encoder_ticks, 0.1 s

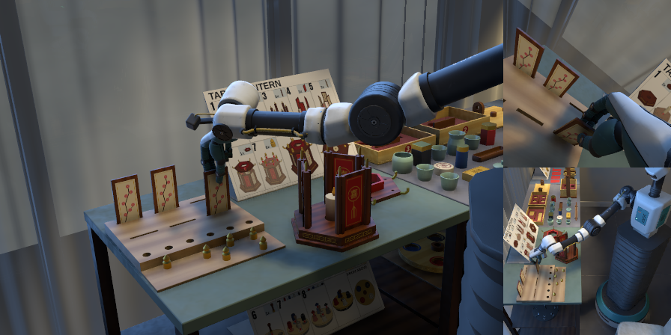R joints 56 6 33 -20 -59 42, 688 -362 118, 0 0 -100, 76 -65 0, 10, tips 15 34 124, 24 59 125, 7 59 125, -10 41 66, -21 39 60. Torso joints 442. Base. Camera 196 790 611, 31 -88 -36, -95 -31 -5
2688,2119,2418,1816,1373,2525,10,15,34,124,24,59,125,7,59,125,-10,41,66,-21,39,60,442,0,0,2048

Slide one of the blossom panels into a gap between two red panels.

2688,2119,2418,1816,1373,2525,1,15,39,124,24,54,126,7,53,125,-10,41,66,-21,39,60,442,0,0,2048
